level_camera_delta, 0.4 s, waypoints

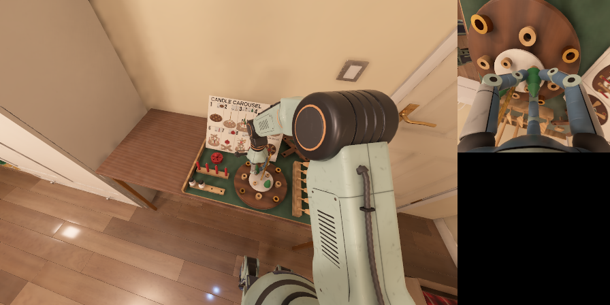R 138 655 381, 10 98 -15, 48 8 87, 20, tips 0 -19 145, 16 9 146, -15 9 146. Base. Camera 743, 0 81 59, 100 0 0

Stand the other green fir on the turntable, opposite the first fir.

R501505501500502500499t500499500i501501500m499501500 B500500500
